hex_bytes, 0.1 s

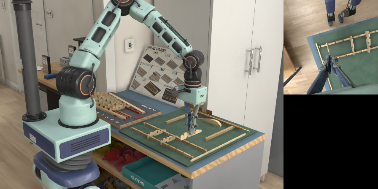R 191 597 1305, 0 100 0, -65 0 76, 2. Base. Camera 701, 0 33 95, 100 1 0

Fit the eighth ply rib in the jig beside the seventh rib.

7E38F37C1800800800FFF800800800
